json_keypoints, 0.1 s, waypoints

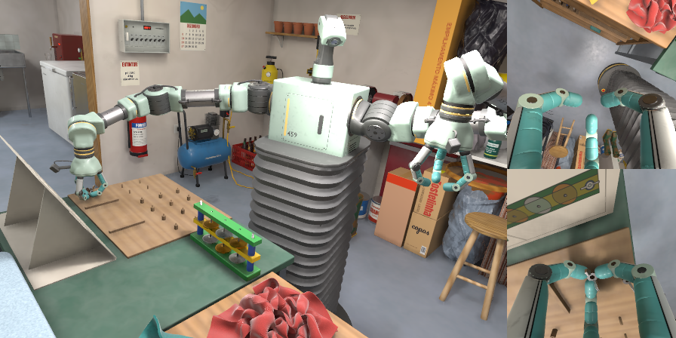R 513 -576 831, 0 0 -100, -88 -47 0, 11, tips 0 -13 132, 13 7 133, -11 6 132. L 324 420 1119, 0 0 -100, 64 -77 0, 31, tips 0 23 132, 20 -12 133, -20 -12 133. Base. Camera 1163 463 1410, -80 -49 -36, -54 84 8
{"right": {"points": [512.8, -576.1, 951.5, 526.2, -568.9, 831.4, 498.9, -583.6, 831.5], "thumb": [0.0, -13.4, 132.2], "index": [12.6, 7.0, 132.7], "middle": [-11.4, 5.8, 132.0]}, "left": {"points": [323.9, 419.4, 1238.5, 339.8, 400.5, 1118.4, 307.5, 439.5, 1118.6], "thumb": [0.0, 23.2, 132.4], "index": [20.3, -11.6, 133.1], "middle": [-20.3, -11.6, 133.1]}, "base": [0.0, 0.0, 0.000]}

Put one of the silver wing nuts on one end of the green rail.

{"right": {"points": [515.2, -562.6, 996.5, 524.4, -557.9, 876.5, 506.7, -567.3, 876.5], "thumb": [0.0, -11.8, 131.5], "index": [8.9, 4.5, 130.7], "middle": [-8.1, 4.6, 130.6]}, "left": {"points": [324.1, 420.7, 1238.6, 339.7, 400.5, 1118.6, 307.4, 439.7, 1118.6], "thumb": [0.0, 23.0, 132.3], "middle": [-20.3, -11.6, 133.2]}, "base": [0.0, 0.6, 0.001]}
